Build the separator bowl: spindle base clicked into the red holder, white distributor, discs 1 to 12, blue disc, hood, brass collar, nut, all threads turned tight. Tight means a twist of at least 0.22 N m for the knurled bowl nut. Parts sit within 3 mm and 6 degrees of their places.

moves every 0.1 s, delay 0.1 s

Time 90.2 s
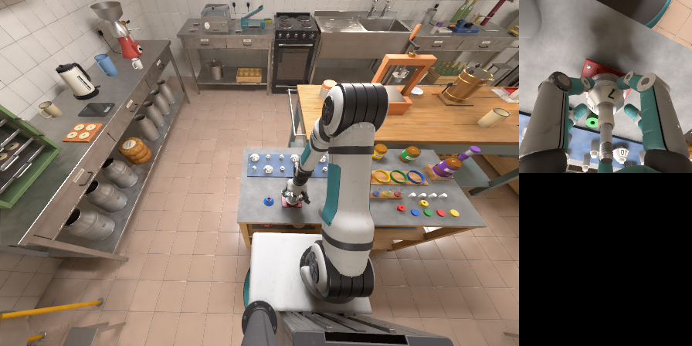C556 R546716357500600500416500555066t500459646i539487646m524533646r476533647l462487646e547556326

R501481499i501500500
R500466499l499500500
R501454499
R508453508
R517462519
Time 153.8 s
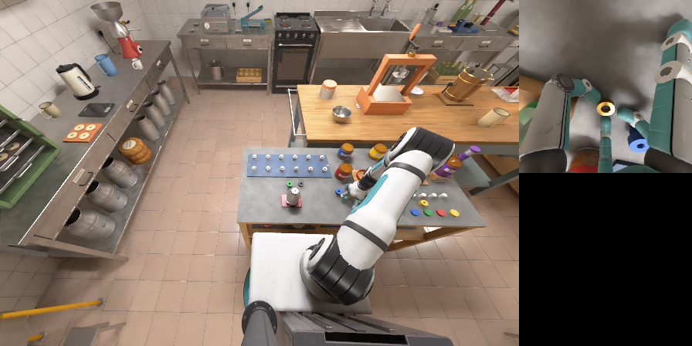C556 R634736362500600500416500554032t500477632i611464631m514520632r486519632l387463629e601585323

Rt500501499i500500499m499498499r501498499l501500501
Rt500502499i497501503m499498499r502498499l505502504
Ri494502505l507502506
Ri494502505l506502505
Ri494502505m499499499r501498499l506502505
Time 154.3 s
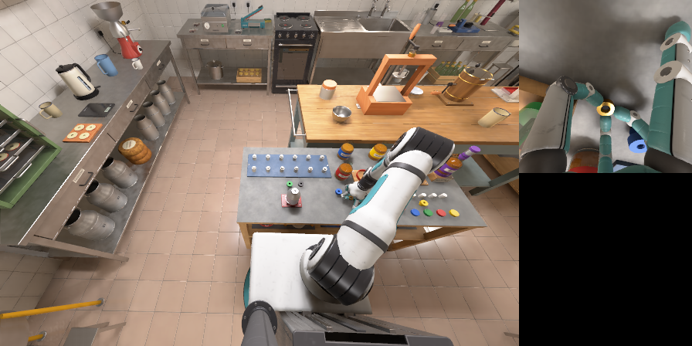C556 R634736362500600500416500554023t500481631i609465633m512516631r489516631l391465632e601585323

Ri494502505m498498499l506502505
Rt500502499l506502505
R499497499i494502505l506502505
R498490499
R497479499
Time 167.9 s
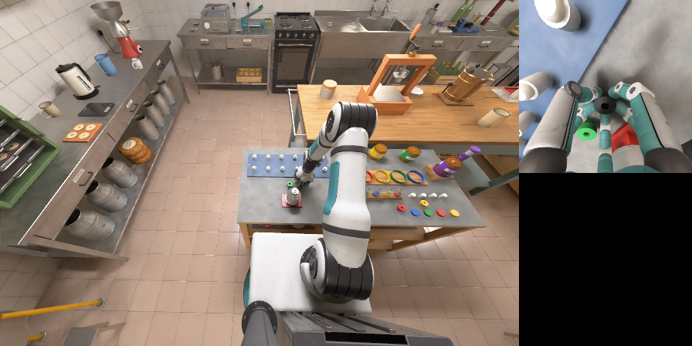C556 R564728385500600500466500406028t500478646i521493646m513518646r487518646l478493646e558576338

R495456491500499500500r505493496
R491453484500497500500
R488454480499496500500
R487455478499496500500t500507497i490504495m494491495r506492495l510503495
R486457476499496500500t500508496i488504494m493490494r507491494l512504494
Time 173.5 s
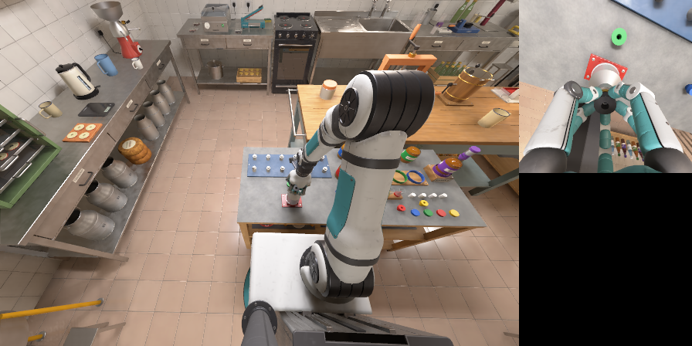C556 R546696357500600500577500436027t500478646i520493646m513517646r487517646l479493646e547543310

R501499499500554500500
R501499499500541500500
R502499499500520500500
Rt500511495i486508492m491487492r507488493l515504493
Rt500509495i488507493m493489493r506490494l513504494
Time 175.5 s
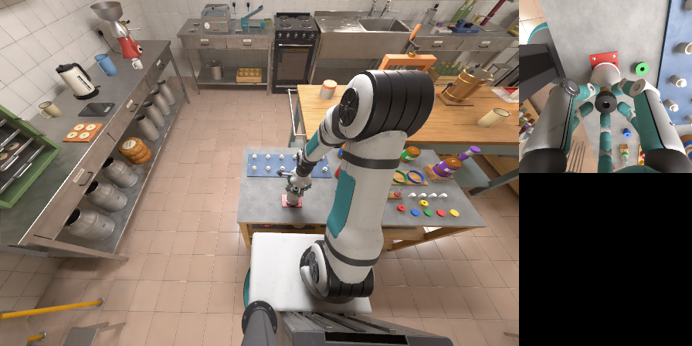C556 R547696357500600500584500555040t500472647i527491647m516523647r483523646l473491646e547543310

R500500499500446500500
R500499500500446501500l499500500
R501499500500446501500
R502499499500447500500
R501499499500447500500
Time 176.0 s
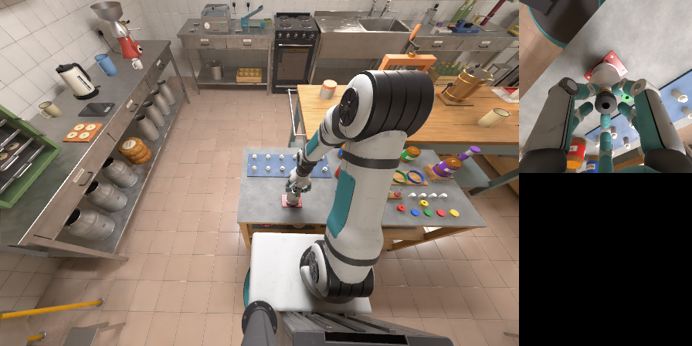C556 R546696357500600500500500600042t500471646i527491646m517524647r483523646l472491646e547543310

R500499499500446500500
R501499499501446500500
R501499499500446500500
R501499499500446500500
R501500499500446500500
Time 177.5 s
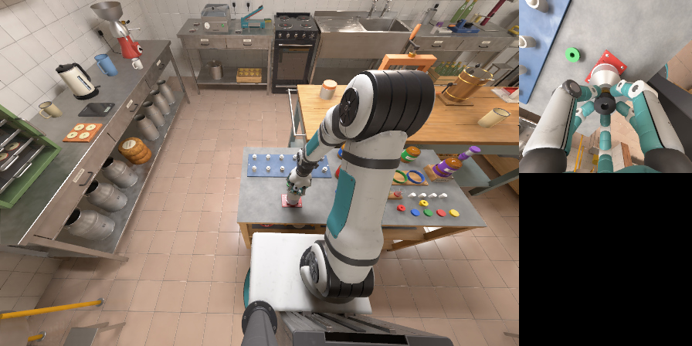C556 R546696358500600500475500403034t500476646i524492647m514520647r485521646l477492647e547543310

R501500498500524500500i495502500m497496500r501498500l500501500
R501500499500544500500t500504498i495502497m497495497r503495497l506502497
R501500499500553500500t500509495i489504494m492490493r507489494l513504493
R501500499500555500500t500513493i483506490m488485489r511484490l520506489
R501499499500555500500t500513493i484505491
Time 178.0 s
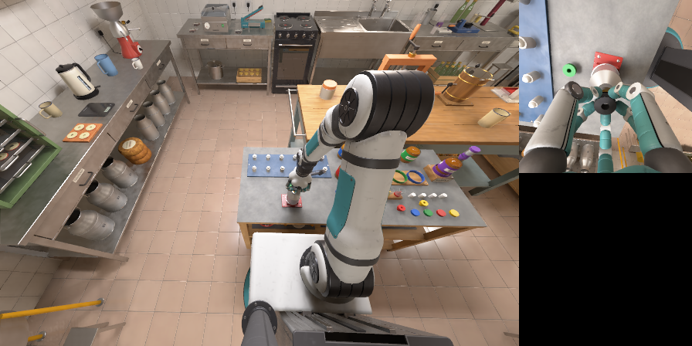C556 R546696357500600500425500434029t500478646i520493646m513518646r486519646l478493646e547543310

R501499499500555500500l518505490
R501499499500555500500
R501499499500554500500t500512494
R501499499500554500500
R501499499500555500500
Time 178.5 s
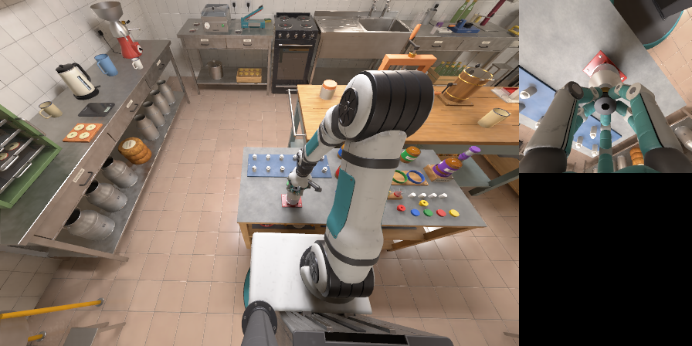C556 R546696357500600500404500527028t500479646i520493646m513517646r487519646l479493646e547543310

R501499499500555500500
R502499499500554500500
R502499499500554500500
R502499499500555500500
R502499499500555500500i484505491m487487490
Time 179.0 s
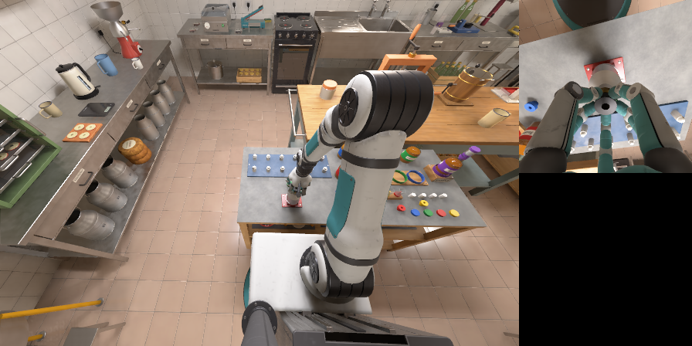C556 R546696357500600500471500596028t500479646i520493646m513517646r487519646l479493646e547543310

R502499499500554500500
R502499499500554500500
R502499499500555500500r509484491l517505491
R502499499500555500500
R502499499500554500500
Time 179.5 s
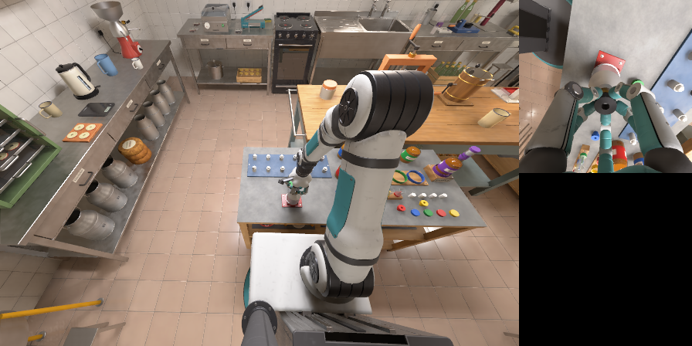C556 R546696357500600500565500576028t500478646i521493646m513517646r487518646l479493646e547543310

R502499498500554500500
R502499498500555499500
R502499498500555499500
R502499498500554500500
R502499498500554500500
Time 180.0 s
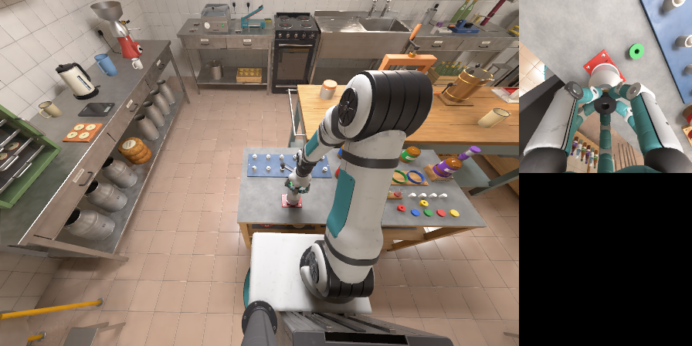C556 R546696357500600500599500487028t500478646i520493646m513517646r486518646l479492646e547543310

R502499498500554500500
R502499498500555500500
R502499498500555500500
R501499498500553500500
R501499498500536500500t500513493i484504491r510486490l517507490
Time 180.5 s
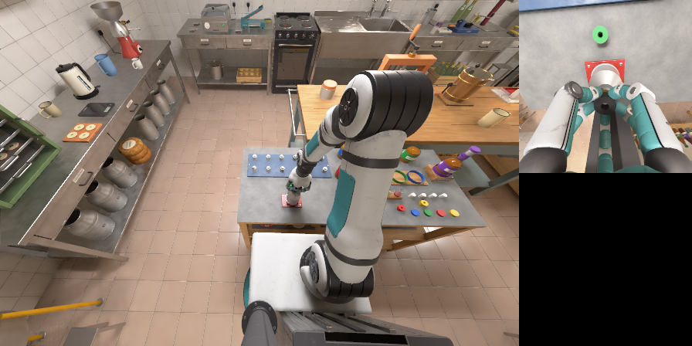C556 R546696357500600500543500410028t500478646i520494646m512517646r486518646l479492646e547543310

R501499498500515500500
hold
hold
R501499498500498500500t500508496i490502495m493492495r506491495l511504495
R501499498500493500500t500501499i498500499m499499499r501498499l502501499
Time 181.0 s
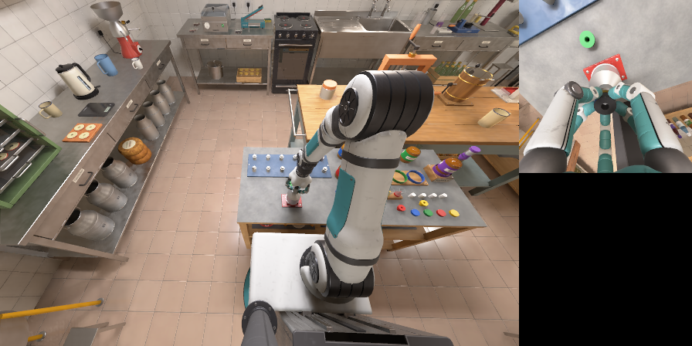C556 R546696357500600501522501402028t500478646i520493646m512517646r486518646l479492646e547543310

R501499498500476500500t500499500i501500500m500501500r500501500l499500500
R501499499500458500500m500501500r500501500
R501499499500448500500t500500499m500501500r500501500l500501500
R501499499500446500500t500499500i500499500m501501500l499501500
R501499499500446500500t500496500i503498500m503503500r498503500l496500500
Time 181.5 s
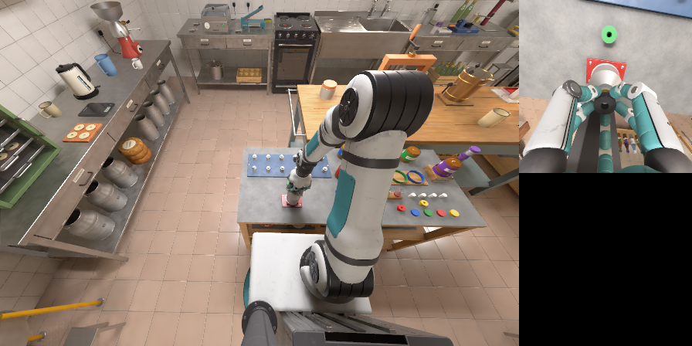C556 R546696357500600500575500434032t500476646i523494646m513519646r485520646l477491647e547543310

R501499499500446500500t500496500i504497499l496500499
R501499499500446500500r499501500
R501499499500446500500i502499500r499501500
R501499499500446500500m501501500
R501499499500446500500i501500501m501501500r499501500
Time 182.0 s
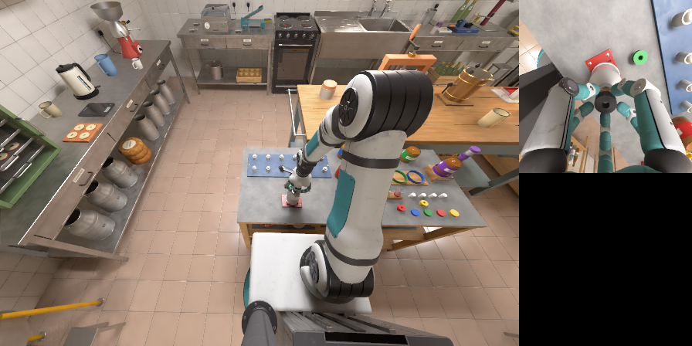C556 R547696357500600500596500526039t500471646i526491646m516522646r483522646l473491646e547543310

R501499499500446500500
R501500499500447500500
R500500500500447501500
R500499500500446501500
R501499499500446500500
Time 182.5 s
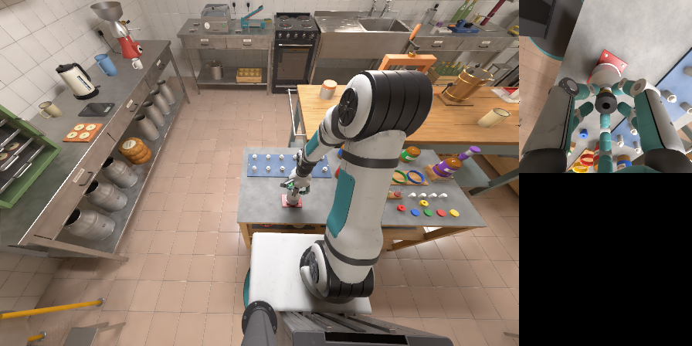C556 R546696358500600500532500595041t500471646i527491646m516523646r483523646l473491646e547543310

R501499498501446500500
R501499499500446500500
R501499499500446500500
R501499499500446500500
R501499499500447500500
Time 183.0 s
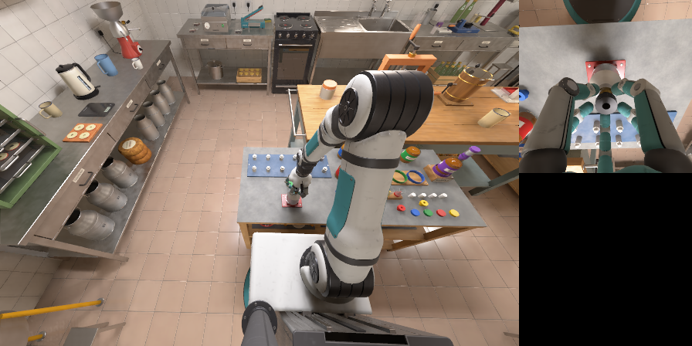C556 R546696357500600500438500578041t500471646i527491646m516523646r483523646l473491646e547543310

R501499499500447500500
R501500499500446500500
R501500499500446500500
R501499499500446500500
R500499499500446500500
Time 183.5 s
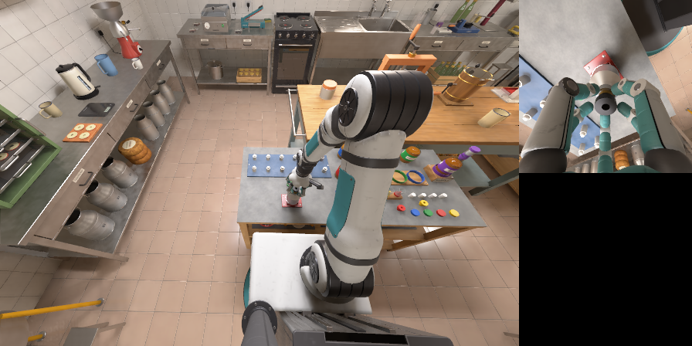C556 R547696357500600500400500492041t500471646i527491646m516523646r483523646l473491646e547543310

R500499499500446500500
R501499499500446501500r500501500l499500500
R501499499500446501500t500504500i496501500m498497500r502498500l502501500
R501499499501447500500i496502500m498496500r504495500l506502500
R501499499501459500500t500504500i495502500m498496500r505493500l508503500
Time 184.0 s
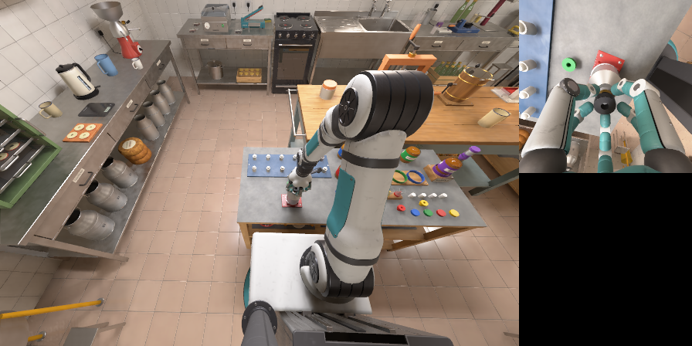C556 R546696357500600500452500412038t500474646i526491647m516522646r484522646l474491646e547543310

R501499499500479500500t500504500i495502500m497496500r503497500l504502500
R501500499500507500500t500504500i495502500m497496500r500501500l499500500
R501500499500533500500t500501500i499500499m499500500r502499499l501501499
R501500498500549500500t500505498i492502496m495494496r506491496l509503496
R501500499500555500500t500510495i486505492m491489492r510485492l517505492
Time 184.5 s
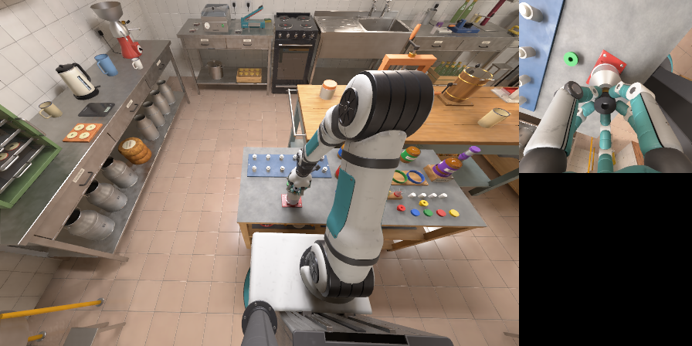C556 R546696358500600500449500414031t500477647i521493647m514518647r486520647l477492646e547543310

R501500499500555500500t500513493i483507490m488486490r512482489l520506490
R501499499500554500500l518506490
R502499499500554500500
R501499499500555500500i483505491
R501499499500555500500t500511494r511483490
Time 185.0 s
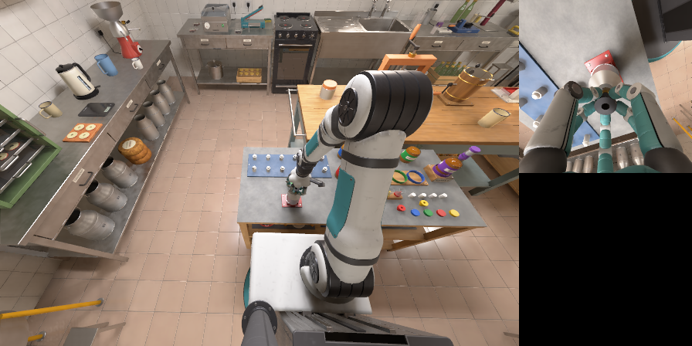C556 R546696357500600500400500496028t500478646i521494646m513517646r487518646l479493646e547543310

R502499499500555500500
R502499499500554500500
R501499499500554500500
R502499499500555500500
R502499499500555500500
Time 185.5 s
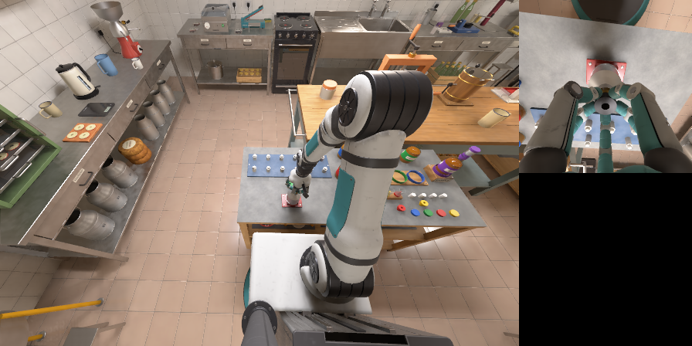C556 R546696357500600500442500582028t500478646i521493646m513517646r487518646l479493646e547543310

R502499499500554500500
R502499499500554500500
R502499499500555500500
R502499499500555500500
R502499499500554500500i483507490m487488490r510483490l517505491
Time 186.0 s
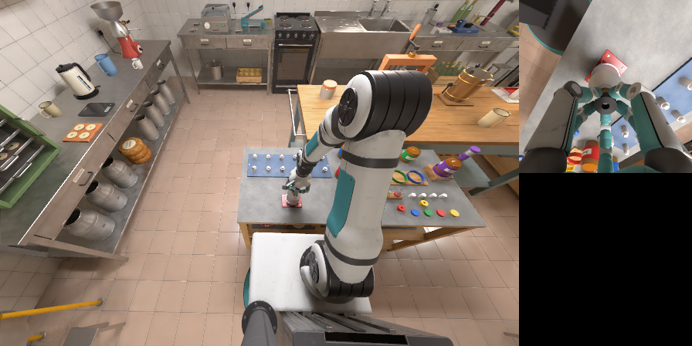C556 R546696357500600500538500593028t500478646i521493646m514517646r487518646l480493646e547543310

R502499499500554500500
R502499498500555500500
R502499498500555500500
R502499498500554500500
R502499498500554500500
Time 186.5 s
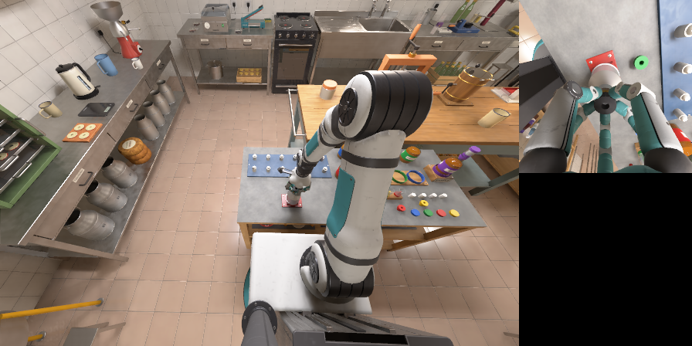C556 R546696357500600500598500519028t500478646i521493646m513517645r487517646l480492646e547543310

R501499498500554500500
R501499498500555500500
R501499498500555500500
R501499499500554500500i483506491m488489492l517507491
R501499499500554500500
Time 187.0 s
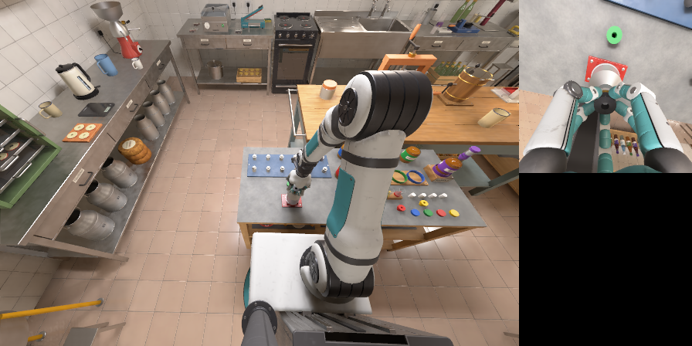C556 R546697357500600500569500428028t500478646i521493646m513517645r486517646l480492646e547543310

R501499499500548500500
R501499499500528500500
hold
R501499499500501499500t500510495i487504493m491491494r509487492l513506493
Rt500508496i489503494m492493495r508489493l511506494
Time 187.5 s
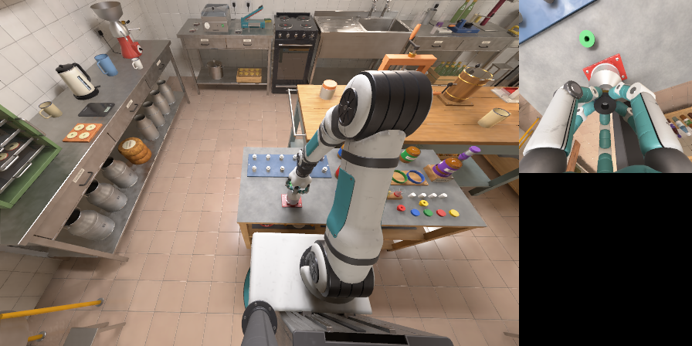C556 R546697357500600500522500402028t500478646i520494646m512517645r486517646l479492646e547543310

R501499499500500500500r508488493
Ri488503494m492492495
hold
Rt500506498i492502497m495495497r505492496l508504497
R501499498500498500500t500501499i498501499m499499499r501498499l502501499
R501499498500490500500t500499500i501500500m500501500r500501500l499500500
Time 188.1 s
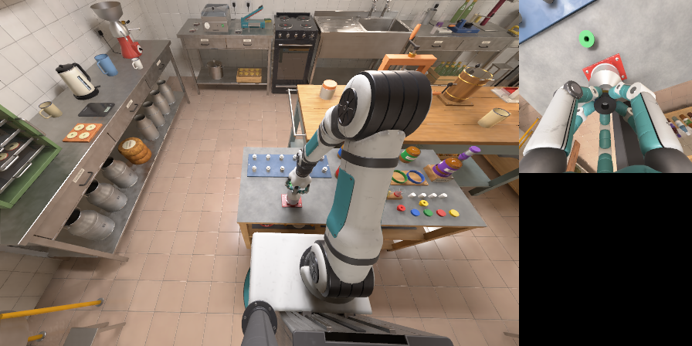C556 R546696357500600500522500402029t500477646i521493646m513518646r486518647l479492646e547543310

R501499499500472500500
R501499499500455500500m500501500r500501500
R501499499501447500500t500499500i501499500m501501500l499501500
R501499499500446500500t500496500i503498500m503503500r498503500l497500500
R501499499500446500500t500496499i503498499l496500499
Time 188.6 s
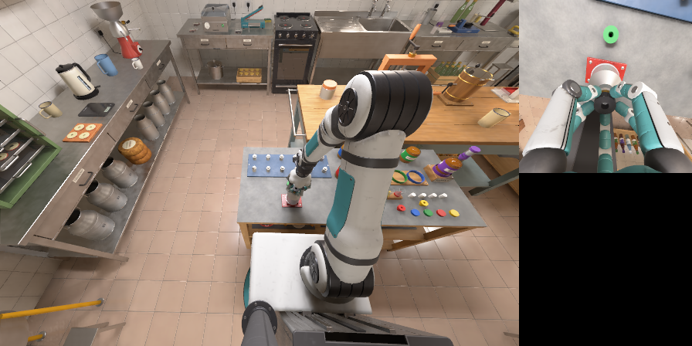C556 R546696357500600500578500437033t500475646i523493646m514520646r485519647l477491647e547543310

R501499499500446500500
R501499499500447501500t500499500i502499500r499502500l498500500
R501499499500447501500m501501501
R501500499500446500500i502500501
R501500499500446500500r500501500
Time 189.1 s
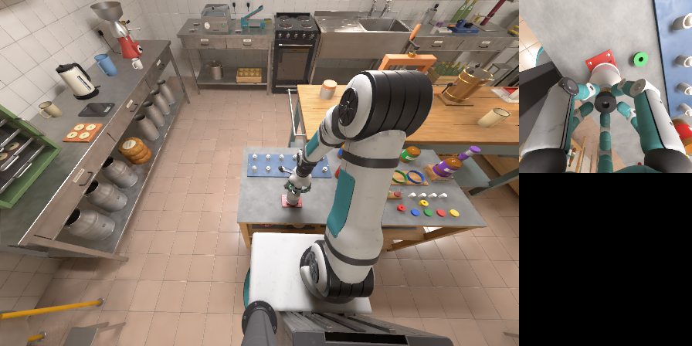C556 R546696357500600500596500530040t500472646i526491646m516523647r483523647l473491646e547543310

R501499499500446500500m501501500
R501499499500446500500
R501499499500446500500
R501499499500446500500
R501499499500446500500
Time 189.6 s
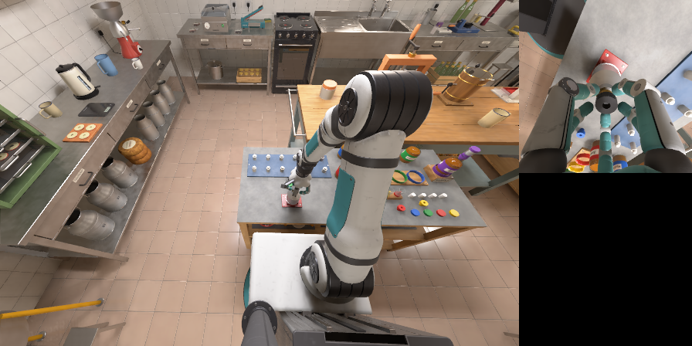C556 R547696357500600500528500596042t500472646i527492646m517524647r483523647l473491646e547543310

R500499499500447500500
R500499499500447500500
R501499499500446500500
R501500499500446500500
R501500499500446500500
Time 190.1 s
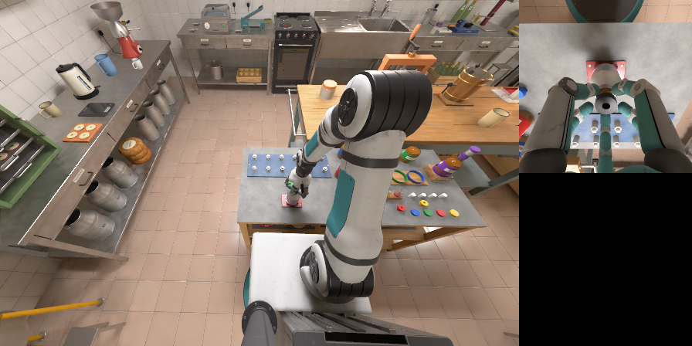C556 R546696357500600500435500576042t500472646i527492646m517524647r483523647l473491646e547543310

R501499499500446500500
R501499499500446500500
R501499499500446500500
R501499499500446500500
R501499499500447500500
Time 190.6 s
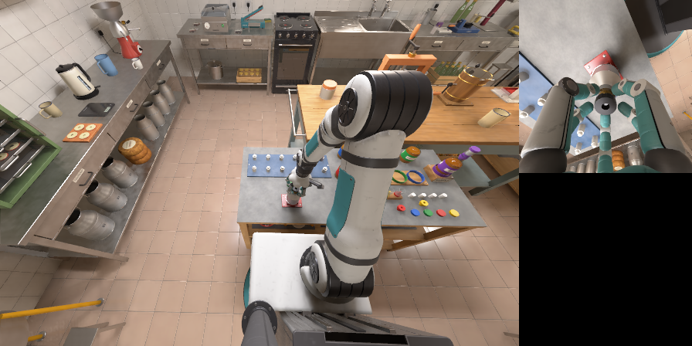C556 R546696357500600500401500488042t500472646i527492646m517524647r483523647l473491646e547543310

R501499499500447500500
R501499499500446500500i499500500m499498500r501498500l501500500
R501499499500446500500t500504501i496501500m497496500r503496500l504502500
R501500499500447500500t500507501i495501500m497495500r503496500
R500500499500463501500t500505500i495501500m496495500r504495500l504502500
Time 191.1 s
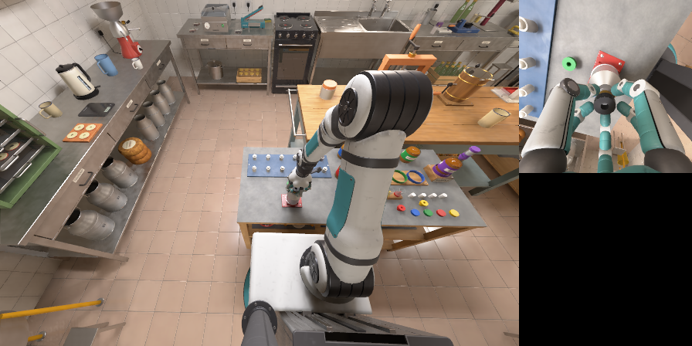C556 R547696357500600500455500411037t500474647i525492647m516521647r485521647l475492646e547543310

R500499499500484501500t500505500i495501500m496495500r504495500l501500500
R501499499500512500500t500502499i498501500m498498499r501499499
R501499499500537500500t500506497i494502497m496494496r505494496l507502497
R501500499500551500500t500511494i488504493m492489492r509488492l515505493
R501499499500555500500t500515492i483506490m488484489r512483489l519506490
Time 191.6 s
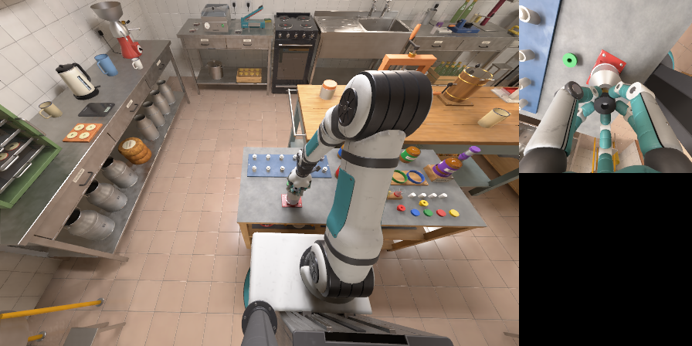C556 R546696357500600500446500416029t500478647i521493646m514518647r487519647l477493646e547543310

R501499499500555500500t500514493m488485490
R501499499500554500500r510484490l517504491
R501498499500554500500
R501498499500555500500i485506492
R502498499500555500500
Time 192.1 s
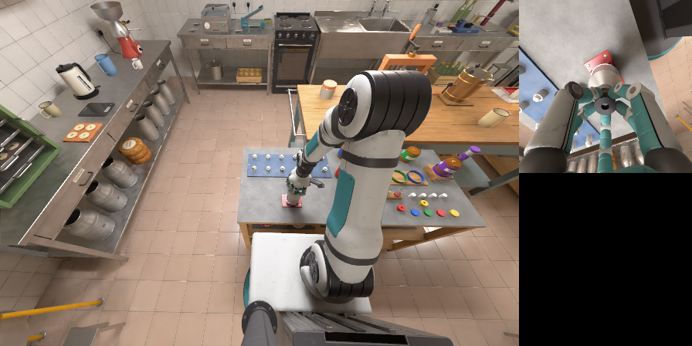C556 R546697357500600500400500500028t500479646i520493646m513517646r487518646l478494646e547543310

R502498499500554500500
R502498499500554500500
R502498499500555500500
R502498499500555500500i485506491m487485489r510483489l517503491
R502498499500554500500
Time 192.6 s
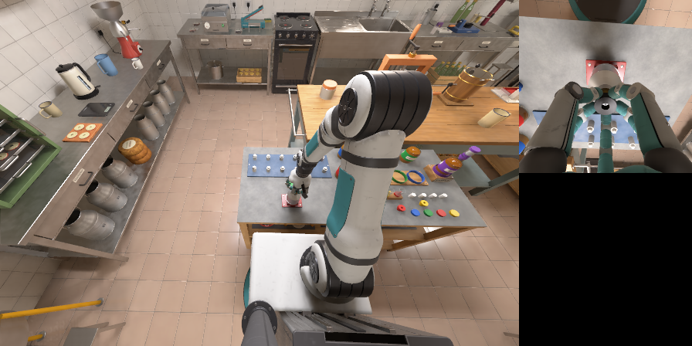C556 R546697357500600500446500584028t500479646i520493646m514518646r488519646l478494646e547543310

R502498499500554500500
R502498499500555500500
R502498499500555500500
R502498499500554500500r508483490
R502498499500554500500
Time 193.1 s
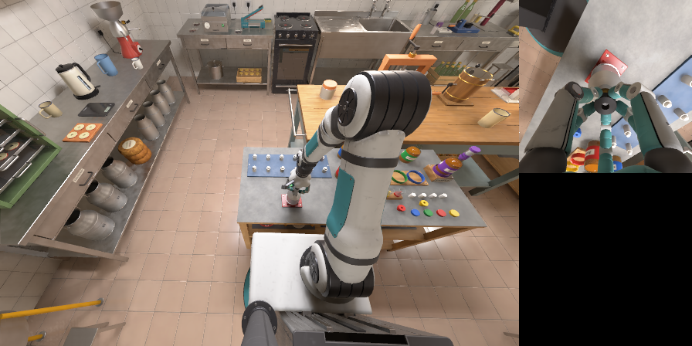C556 R546697357500600500541500591028t500478646i520493646m513517646r488518646l479493646e547543310

R502498498500555500500
R502498498500555500500
R502498498500555500500
R502498498500555500500
R502498498500554500500
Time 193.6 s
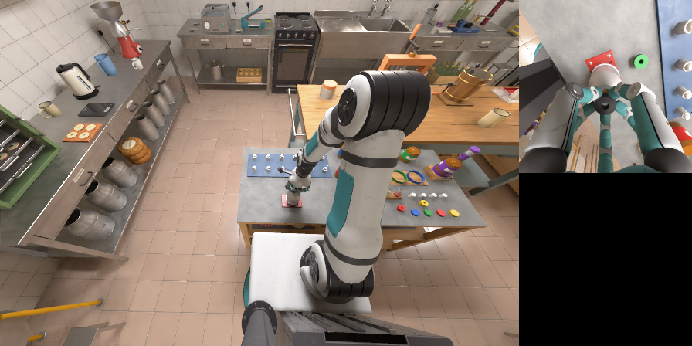C556 R546697357500600500599500515027t500478646i520493646m513517646r487517646l478493646e547544310

R502498498500554500500
R502498498500555500500
R501498498500555500500
R501498498500554500500m489486490r510484490
R501498498500554500500
